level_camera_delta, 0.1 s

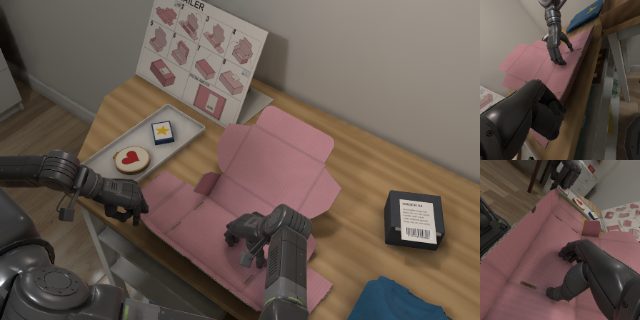R 3 1031 654, 0 100 1, -71 -1 71, 71, tips 15 3 124, 21 90 125, 4 88 125, -13 91 122, -27 93 108. L -257 996 716, 14 99 1, -99 14 -9, 0, tips 21 -44 80, 17 -47 124, 6 -43 74, -10 -40 66, -22 -39 60. Base. Camera 1047, -1 74 68, 100 1 0

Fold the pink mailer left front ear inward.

R499512497499500501501t500501500i500500500m500502501r500500500l500500500 L504517505500500500500i500499501m500500500r500500500l500500500 B500500500
